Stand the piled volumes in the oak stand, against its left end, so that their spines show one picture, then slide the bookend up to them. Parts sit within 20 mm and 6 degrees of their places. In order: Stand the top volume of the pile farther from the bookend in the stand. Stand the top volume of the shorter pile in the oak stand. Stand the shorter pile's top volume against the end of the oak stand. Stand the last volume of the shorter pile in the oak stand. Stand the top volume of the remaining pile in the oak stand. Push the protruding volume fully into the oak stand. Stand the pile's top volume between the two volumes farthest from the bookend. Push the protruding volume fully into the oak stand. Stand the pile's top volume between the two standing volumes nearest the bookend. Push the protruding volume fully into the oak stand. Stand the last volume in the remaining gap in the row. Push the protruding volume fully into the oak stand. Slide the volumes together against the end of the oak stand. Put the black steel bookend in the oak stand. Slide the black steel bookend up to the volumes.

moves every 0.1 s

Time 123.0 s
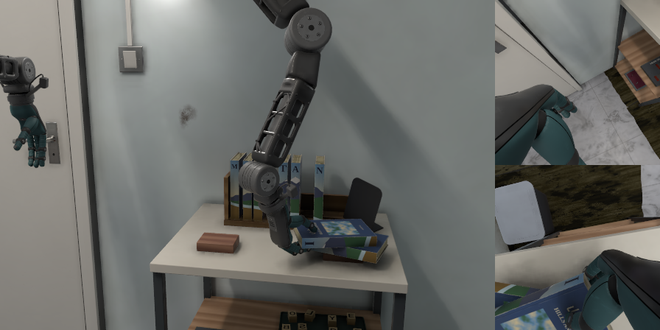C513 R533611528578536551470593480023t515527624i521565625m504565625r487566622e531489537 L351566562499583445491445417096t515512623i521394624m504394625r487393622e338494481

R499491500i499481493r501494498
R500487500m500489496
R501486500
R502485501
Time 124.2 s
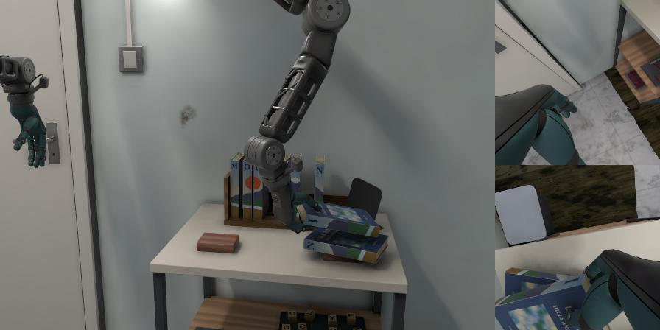C513 R535598530577539550467592478021t517528624i520564625m504563625r487563621e541479541 L351566562499583445491445417096t515512623i521394624m504394625r487393622e338494481

hold
R503495501499501502500
R505490503498501507500
R511482507497502513500
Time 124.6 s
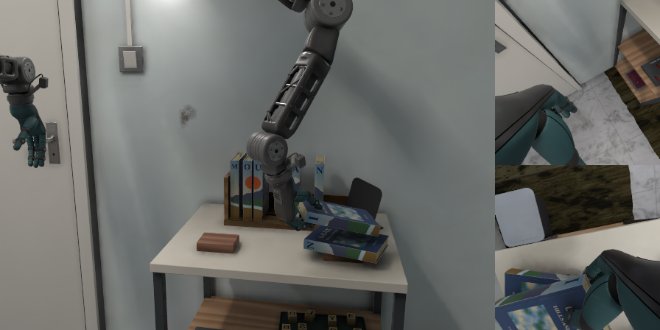C513 R536596530575544549463590477021t517528624i520564625m504563625r487563621e544475543 L351566562499583445491445417096t515512623i521394624m504394625r487393622e338494481

R515476508495503518500t498533486m501491497r501497499
R521471512493503523500
R524469514493503526500
R522471512494503522500
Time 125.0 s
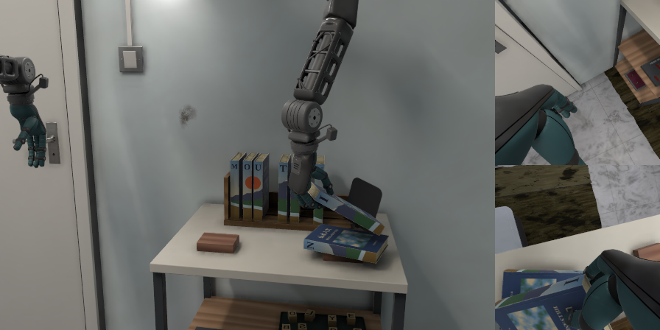C513 R544586534559570541435571472021t516528624i520564625m504563625r488563621e554453555 L351566562499583445491445417096t515512623i521394624m504394625r487393622e338494481

R516477508495503518500
R512481508497503516500
R512481510499503515500
R508481512501504516500
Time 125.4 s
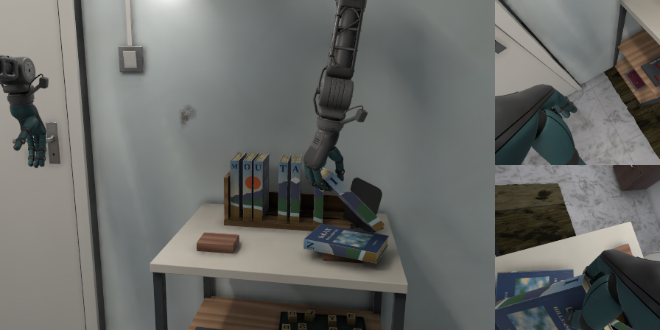C513 R549577538541585535418551472021t516528624i520564625m504563625r488563621e557439562 L351566562499583445491445417096t515512623i521394624m504394625r487393622e338494481

R503482513503504517500
R495484515506506519500
R486487517510508522500
R479491519512509525500
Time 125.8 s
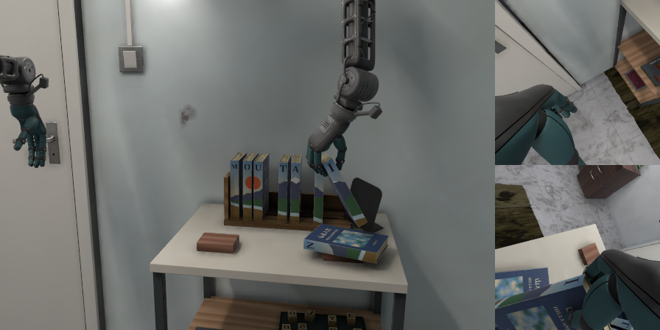C513 R547571544522590538407531481021t516528624i520564625m504563625r488564621e557436564 L351566562499583445491445417096t515512623i521394624m504394625r487393622e338494481

R476495519514510525500
R478498519514510523500
R480501516512509520500
R485502513510507515500
